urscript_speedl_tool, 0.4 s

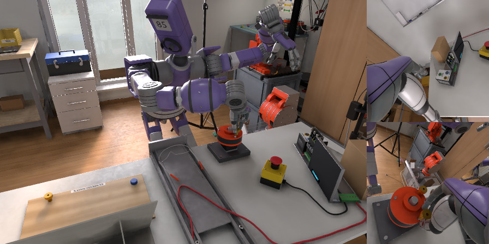R 207 540 878, 1 100 -1, 50 0 87, 19, tips 15 28 124, 24 62 125, 6 63 125, -10 43 55. L 427 353 1104, 0 100 0, -69 0 72, 96, tips 15 12 123, 21 -106 124, 4 -106 125, -13 -107 122. Base. Camera 688, -1 50 87, 100 1 0

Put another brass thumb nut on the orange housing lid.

speedl(in_tool([0.005, 0.001, 0.018, -0.02, -0.05, 0.00]), a=5) # right
rq_move(244) # right
set_thumb([0.003, -0.001, 0.002]) # right
set_index([0.000, 0.003, 0.002]) # right
set_middle([0.001, -0.003, -0.001]) # right
set_ring([0.000, 0.000, 0.000]) # right
speedl(in_tool([0.000, 0.000, 0.000, 0.00, 0.00, 0.00]), a=5) # left
rq_move(0) # left
set_thumb([0.000, 0.000, 0.000]) # left
set_index([0.000, 0.000, 0.000]) # left
set_middle([0.000, 0.000, 0.000]) # left
set_ring([0.000, 0.000, 0.000]) # left
set_base([0.000, 0.000, 0.000])
